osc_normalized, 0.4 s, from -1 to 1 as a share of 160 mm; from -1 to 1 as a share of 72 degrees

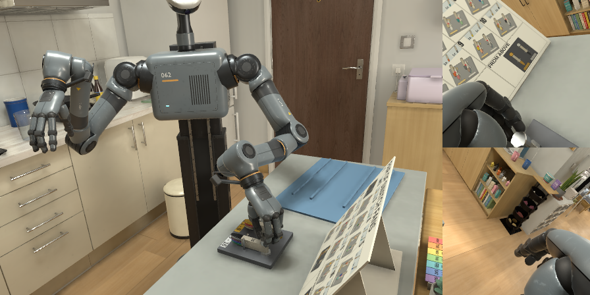R 480 -301 325, 0 1 -100, 100 0 0, 96, tips 17 -13 122, 29 106 123, 6 107 125, -18 107 121. L 581 251 64, 0 1 -100, -79 -61 -1, 14, tips 18 -32 123, 25 -65 124, 6 -62 124, -13 -40 63. Base. Camera 1338 240 596, -93 -10 -34, -8 99 -7

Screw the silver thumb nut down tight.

[0.000, 0.000, 0.000, 0.000, 0.000, 0.000, -1.00, 0.000, 0.000, 0.000, 0.000, 0.000, 0.000, 0.000, 0.000, 0.000, 0.000, 0.000, 0.000, -0.008, 0.005, -0.001, 0.001, 0.006, -0.385, 1.00, -0.002, -0.017, -0.007, 0.001, 0.033, -0.012, 0.000, 0.021, -0.009, -0.001, 0.000, -0.025, 0.000, 0.000, 0.000]
